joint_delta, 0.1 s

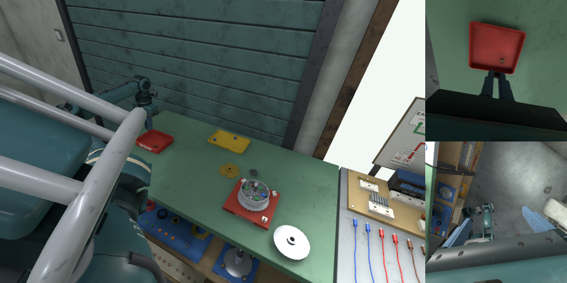R joints -15 133 38 94 -46 101 -151, 384 -318 322, 0 0 -100, 0 -100 0, 110. L joints 77 131 -75 86 99 -96 4, 71 696 123, 1 0 -100, 74 -67 1, 12. Torso joints 334. Base. Camera 202 -155 633, 17 80 -58, 98 -18 4

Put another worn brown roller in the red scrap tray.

L521496435465483548478489 B500500500
